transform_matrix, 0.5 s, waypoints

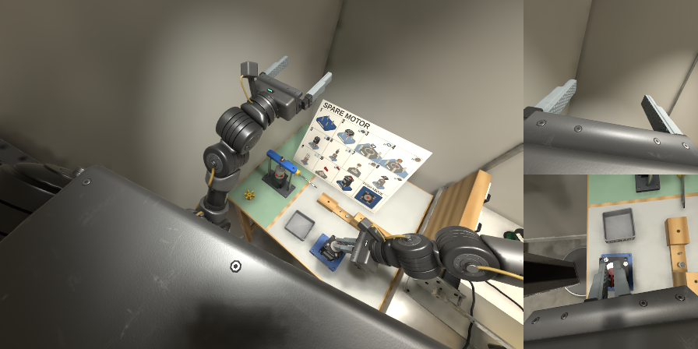R 345 -126 137, 6 55 -83, 99 -10 0, 11. L 544 138 522, 93 -30 20, -32 -95 7, 110. Base. Camera 112 30 769, 48 24 -85, 44 -90 0
right matrix: 0.085 0.995 0.060 0.345 0.831 -0.104 0.547 -0.126 0.550 0.003 -0.835 0.137; gripper: 0.011
left matrix: -0.171 -0.316 0.933 0.544 0.133 -0.946 -0.296 0.138 0.976 0.073 0.204 0.522; gripper: 0.110
base: 0.000 0.000 0.000

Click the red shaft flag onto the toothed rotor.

right matrix: 0.085 0.995 0.060 0.345 0.831 -0.104 0.547 -0.126 0.550 0.003 -0.835 0.124; gripper: 0.000
